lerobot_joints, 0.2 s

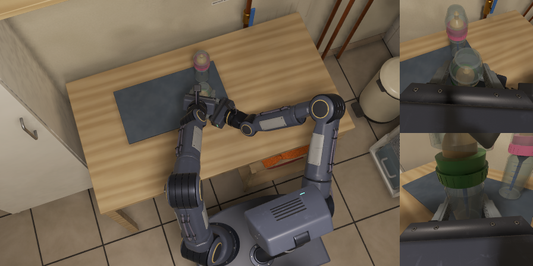R joints 12 53 27 111 -23 -36 149, 584 18 63, 74 62 -26, 65 -76 0, 59. L joints -40 30 -24 102 38 8 130, 586 10 172, 68 -39 -62, -50 -87 1, 64. Torso joints 366. Base. Camera -54 226 1659, 31 -10 -95, -33 -95 -1
{"right_j1.pos": 12.0, "right_j2.pos": 53.0, "right_j3.pos": 27.2, "right_j4.pos": 110.8, "right_j5.pos": -23.4, "right_j6.pos": -35.9, "right_j7.pos": 148.8, "right_grip.pos": 53, "left_j1.pos": -39.7, "left_j2.pos": 30.0, "left_j3.pos": -24.2, "left_j4.pos": 101.5, "left_j5.pos": 37.5, "left_j6.pos": 7.9, "left_j7.pos": 130.1, "left_grip.pos": 58, "t1.pos": 366.5, "forward.pos": 0.0, "left.pos": 0.0, "turn_left.pos": 0.0}

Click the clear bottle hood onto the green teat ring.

{"right_j1.pos": 12.1, "right_j2.pos": 53.0, "right_j3.pos": 27.2, "right_j4.pos": 110.8, "right_j5.pos": -23.4, "right_j6.pos": -36.0, "right_j7.pos": 148.8, "right_grip.pos": 44, "left_j1.pos": -38.7, "left_j2.pos": 29.8, "left_j3.pos": -23.0, "left_j4.pos": 102.6, "left_j5.pos": 37.5, "left_j6.pos": 6.3, "left_j7.pos": 129.1, "left_grip.pos": 47, "t1.pos": 366.5, "forward.pos": 0.0, "left.pos": -0.1, "turn_left.pos": 0.0}
